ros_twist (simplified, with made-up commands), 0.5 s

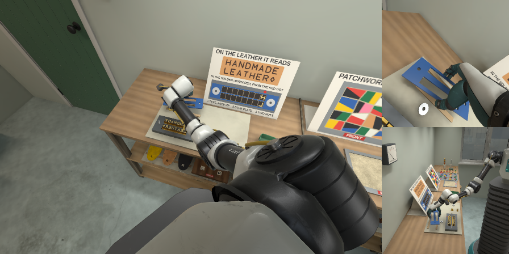R 575 -413 76, 0 0 -100, 75 -66 0, 66, tips 15 5 125, 24 88 125, 6 86 125, -10 43 56, -22 42 51. Base. Head -38 55. Camera 50 -50 739, 45 -36 -82, -62 -78 0

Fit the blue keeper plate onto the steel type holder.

twist: {linear: {x: -0.115, y: 0.152, z: 0.009}, angular: {x: 0.00, y: 0.00, z: -0.32}}
gripper: {position: 0.052}
thumb: {thumb_x: 0.000, thumb_y: -0.011, thumb_z: 0.002}
index: {index_x: 0.001, index_y: 0.003, index_z: 0.000}
middle: {middle_x: 0.000, middle_y: 0.002, middle_z: 0.000}
ring: {ring_x: 0.000, ring_y: 0.000, ring_z: 0.000}
little: {little_x: 0.000, little_y: 0.000, little_z: 0.000}
cmd_vel: {linear: {x: 0.000, y: 0.000}, angular: {z: 0.000}}
head: {pan: 0.00, tilt: 0.00}
